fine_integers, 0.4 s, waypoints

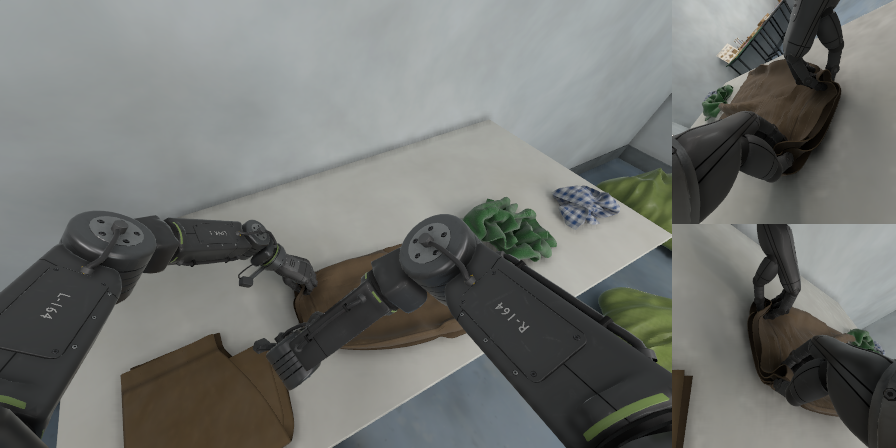R 392 43 815, 4 -1 -100, 93 -37 4, 0, tips 14 37 102, 17 48 104, 3 49 104, -11 48 102, -23 49 92. L 511 91 815, -1 -3 -100, 12 99 -3, 0, tips 14 -39 100, 18 -52 104, 4 -52 103, -10 -51 102, -23 -53 92. Base. Head 0 49. Camera 130 2 1504, 66 0 -75, 0 -100 0
39185,4299,81541,25777,17396,339,0,1376,3692,10151,1735,4819,10428,317,4903,10379,-1095,4752,10186,-2349,4886,9177,51139,9073,81506,-1882,-31322,413,32,1384,-3907,10017,1752,-5226,10401,398,-5173,10345,-1034,-5134,10223,-2314,-5258,9172,0,0,0,-1,8498

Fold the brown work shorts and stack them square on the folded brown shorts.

39522,4115,81290,25795,17405,310,0,1871,6667,8152,1618,2818,9427,428,3929,9972,-1063,4419,10198,-2354,4601,9178,51082,8734,81225,-1883,-31307,339,0,1794,-6647,8197,1629,-3136,9595,391,-4126,10022,-1034,-4734,10225,-2320,-4868,9173,7,-28,-1,-2,8505
